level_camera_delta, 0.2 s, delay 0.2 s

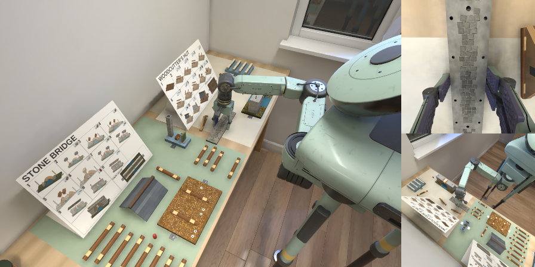R 108 869 897, 0 100 0, -89 0 46, 56. Base. Camera 887, 0 72 69, 100 0 0

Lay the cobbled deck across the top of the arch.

R508461508500500500490 B500500500
